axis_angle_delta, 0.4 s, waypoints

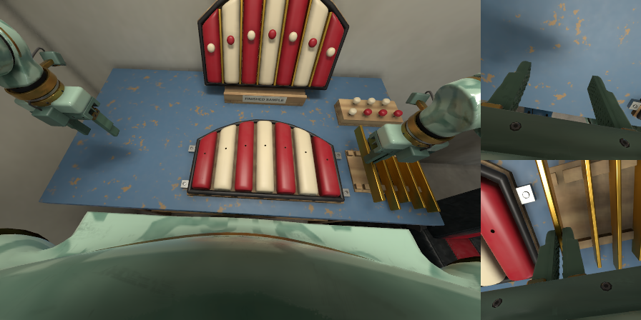R 352 -340 81, 0 0 -100, -1 -100 0, 6. L 375 379 126, 1 0 -100, 0 -100 0, 68. Base. Head 3 66. Camera 155 3 471, 41 2 -91, 5 -100 0

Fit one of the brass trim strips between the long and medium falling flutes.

right position: 1.7 15.2 1.0; rotation: 0.44 0.53 0.72 0.2; gripper: 0.0
left position: 0.0 0.0 0.0
base: 0.0 0.0 0.0
